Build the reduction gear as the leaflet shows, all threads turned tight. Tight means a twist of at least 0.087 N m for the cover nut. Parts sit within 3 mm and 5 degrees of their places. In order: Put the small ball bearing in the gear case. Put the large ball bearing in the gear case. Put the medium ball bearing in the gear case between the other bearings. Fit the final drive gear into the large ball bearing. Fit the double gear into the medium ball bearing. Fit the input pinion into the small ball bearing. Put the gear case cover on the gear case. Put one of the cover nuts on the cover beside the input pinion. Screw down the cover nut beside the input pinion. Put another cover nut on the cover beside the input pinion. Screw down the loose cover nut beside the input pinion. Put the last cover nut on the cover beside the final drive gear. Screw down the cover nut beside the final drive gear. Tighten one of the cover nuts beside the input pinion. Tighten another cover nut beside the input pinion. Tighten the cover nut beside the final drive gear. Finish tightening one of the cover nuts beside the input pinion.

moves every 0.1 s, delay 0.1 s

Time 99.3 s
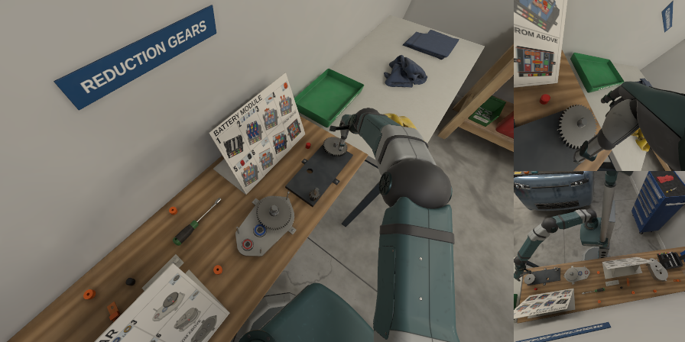C558 R581682401500600500521500598071t516488623i515604624m507544575e562590294 E553558

R501523508i500488501
R501526507t500515501i500488500
R501525504t500514500i500490499
R500520502t500515500i500488500
R500514500t500514500i500488500
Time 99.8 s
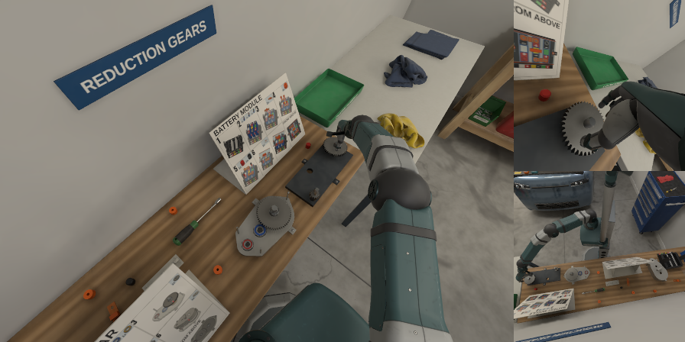C558 R581693404500600500521500598040t516510624i515586625m507544575e563602297 E553558

R500508500t500510500i500487500
R500504500t500501500i500497500
Rt500512498i501487498m500500497
Rt500501500i500497500m500500499
Rt501514497i502484497m500500498
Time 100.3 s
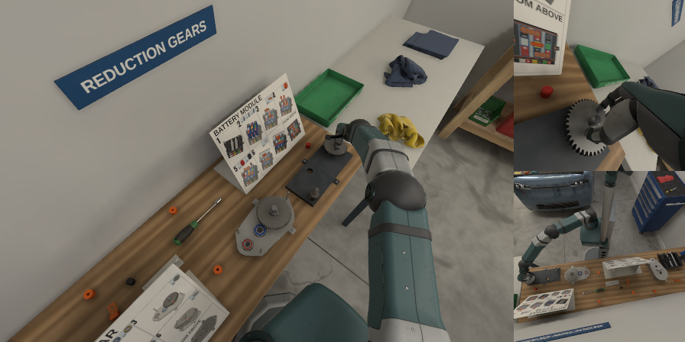C558 R581696404500600500521500598017t516525624i516571625m507544573e563605297 E553558

Rt502524492i503475492m500500497
Rt502523492
R501499500t499491502i498511503m500500502
Rt499489502i498513503
Rt500498501i499504502
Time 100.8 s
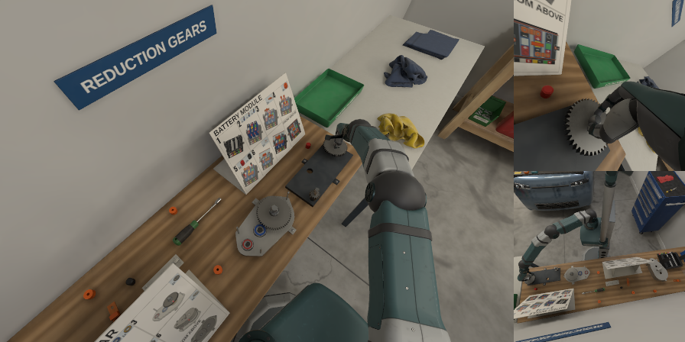C558 R581696404500600500521500598010t516529623i516563624m507543572e563605297 E553558

Rt501518496i502483495m500500499
Rt503533489i504468488m500500497
Rt503533487i505469486
Rm500500497
Rt506528487i495478488m500500497
